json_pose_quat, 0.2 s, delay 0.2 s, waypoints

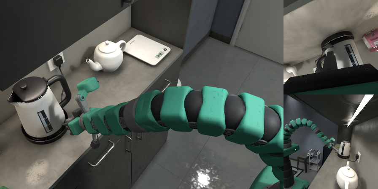R 797 157 81, 79 3 -62, 7 99 14, 0. Camera 267 493 882, 36 -56 -74, -82 -57 3
{"arm": {"position": [0.797, 0.157, 0.081], "rotation": [0.435, 0.062, 0.897, 0.048], "gripper": 0.000}}

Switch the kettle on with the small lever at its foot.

{"arm": {"position": [0.799, 0.156, 0.065], "rotation": [0.438, 0.064, 0.895, 0.049]}}
